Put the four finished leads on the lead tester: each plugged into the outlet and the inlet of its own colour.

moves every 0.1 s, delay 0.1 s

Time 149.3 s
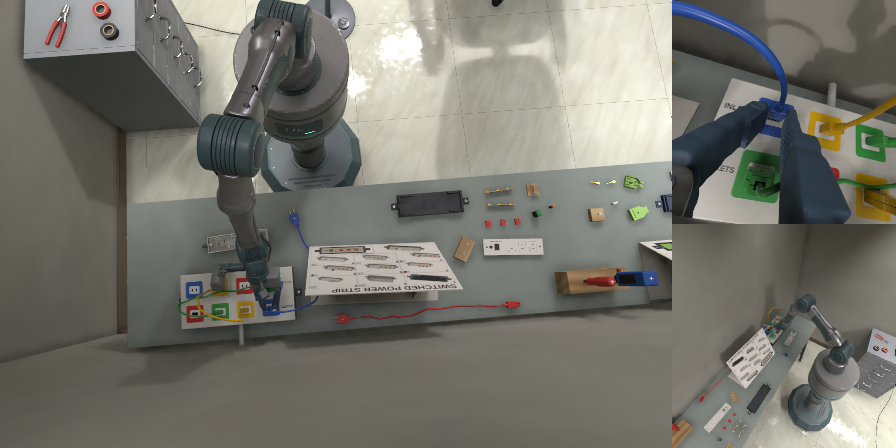C582 R447808232503576435400498493020e453674314

R502502501
hold
R500501501
hold
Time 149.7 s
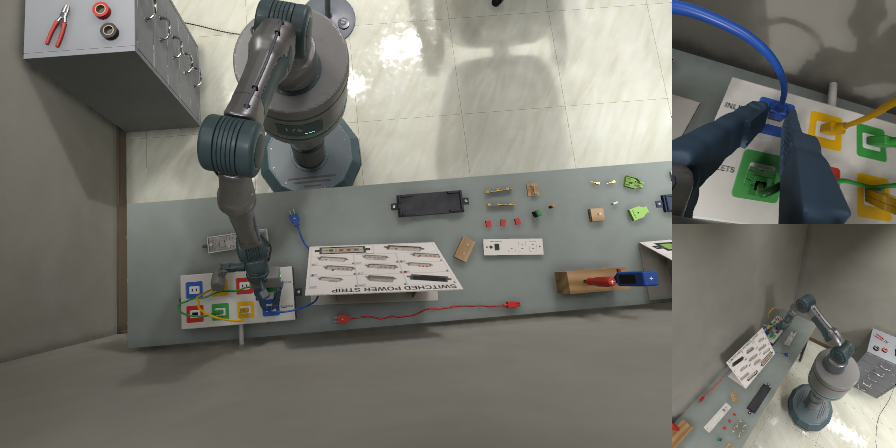C582 R447809232503576435400498493020e453674314

R500501501499500500500
R500501501499499500500
R500502501
R500503501500499500500
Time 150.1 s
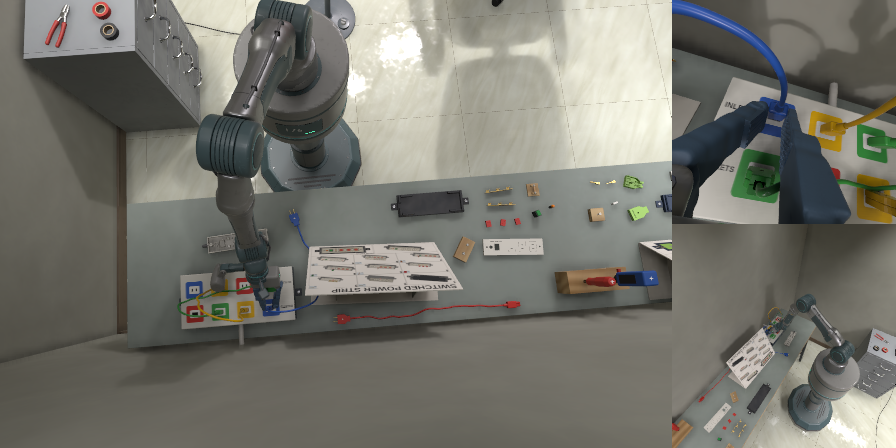C582 R447809232505576435400499492020e452675314

hold
R500504501
hold
R501503502
hold
R501502501
hold
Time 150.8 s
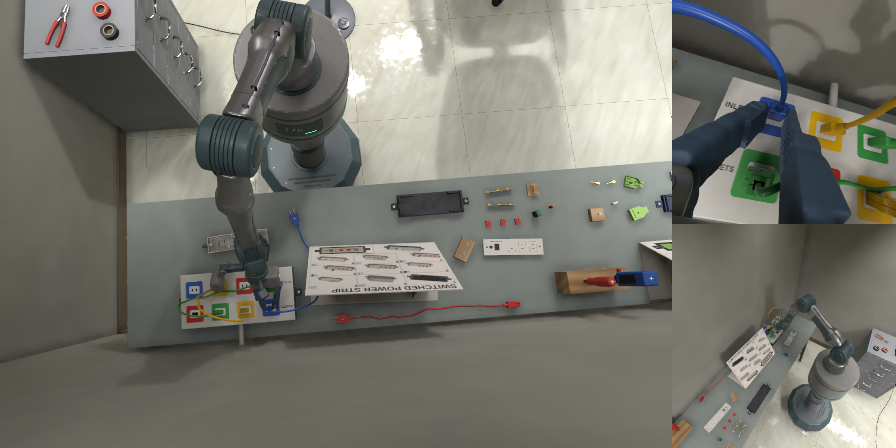C582 R447809232505576436400499492020e452675314

hold
hold
R500501502
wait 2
R501502501500500500500
R500502501
R500502502
hold
